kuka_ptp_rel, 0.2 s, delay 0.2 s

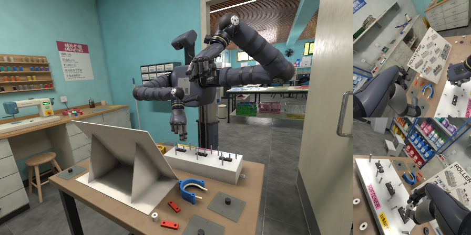R joints 78 -14 -92 88 48 -70 59, 385 271 132, 0 0 -100, 65 76 -1, 10, tips 16 33 124, 24 59 125, 6 58 125, -10 43 56, -22 42 51. L joints 99 93 -62 115 100 -87 11, 403 418 382, 0 -1 -100, -97 24 -1, 29, tips 16 -16 107, 16 -77 108, 6 -44 74, -10 -40 66, -21 -39 59. Torso joints 752. Base. Camera 855 818 415, -61 -76 -25, -77 64 -7

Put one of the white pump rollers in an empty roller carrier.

R: PTP_REL {A1 -2.33, A2 0.04, A3 0.39, A4 -0.49, A5 -1.95, A6 -0.33, A7 -0.98}
R: GRIP(0.0)
L: PTP_REL {A1 -0.04, A2 0.09, A3 -0.05, A4 0.07, A5 0.01, A6 0.11, A7 -0.03}
L: GRIP(29.2)
